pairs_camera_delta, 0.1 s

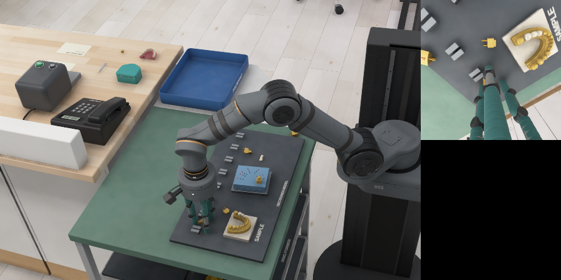R -18 229 1599, 9 74 66, 97 9 -24, 38. Base. Camera 1255, -9 -74 -66

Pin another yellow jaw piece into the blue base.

position x=+0 y=-2 z=-2 grip=-5 | base forward=+0 left=+0 turn_left=+0.0
